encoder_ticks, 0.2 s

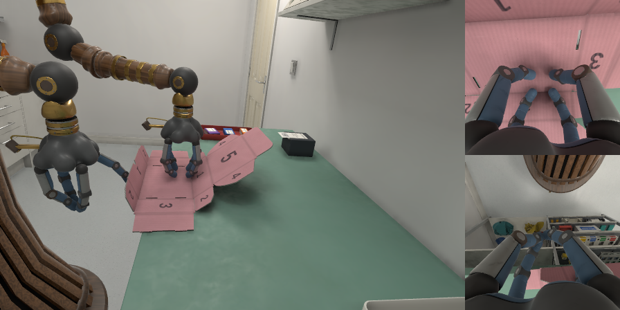R joints 8 -28 -11 111 -4 -82 -42, 325 -180 887, 4 3 -100, 72 70 5, 125, tips 0 -8 178, 13 0 180, 0 137 163, -13 1 180. L joints -19 9 -4 77 1 -86 -22, 564 44 881, 0 0 -100, -71 71 0, 45, tips 0 32 178, 32 0 178, -1 -32 179, -33 1 179. Torso joints 690. Base. Camera 586 -800 1266, 15 92 -36, 99 -13 9
2138,1732,1922,3314,2007,1118,1572,125,0,-8,178,13,0,180,0,137,163,-13,1,180,1837,2155,1998,2919,2055,1072,1797,45,0,32,178,32,0,178,-1,-32,179,-33,1,179,690,0,0,2048

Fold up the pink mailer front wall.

2138,1797,1896,3293,1986,1043,1605,130,0,-7,177,7,0,177,-4,142,159,-8,0,177,1838,2155,1998,2896,2058,1092,1792,52,0,35,180,35,-1,181,1,-36,181,-34,-2,180,689,0,0,2048
